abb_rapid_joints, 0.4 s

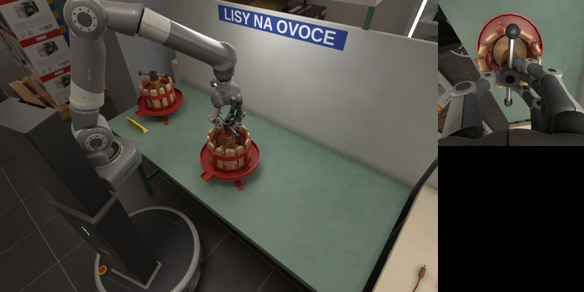R joints 34 15 -21 107 -12 68 -38, 365 -387 266, 1 0 -100, 79 -62 1, 34, tips 0 -32 175, 30 11 178, 0 26 178, -30 11 178. Torso joints 725. Base. Camera -355 -732 926, 62 34 -70, 42 -91 -7
MoveAbsJ [33.9,15.3,-20.8,107.3,-12.0,68.1,-38.1], vmax, fine, tool0;
g_MoveTo 34.1;
Set_thumb [0.0,-31.6,175.4];
Set_index [30.3,11.4,177.8];
Set_middle [0.0,25.8,177.5];
Set_ring [-30.3,10.8,178.2];
Set_torso [724.8];
Set_base [0.0,0.0,0.0];

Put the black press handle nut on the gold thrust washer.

MoveAbsJ [28.7,16.0,-26.8,107.4,-10.4,68.0,-2.3], vmax, fine, tool0;
g_MoveTo 19.1;
Set_thumb [0.0,-10.6,167.6];
Set_index [30.3,-0.4,172.9];
Set_middle [0.0,15.6,174.6];
Set_ring [-30.3,-1.6,173.0];
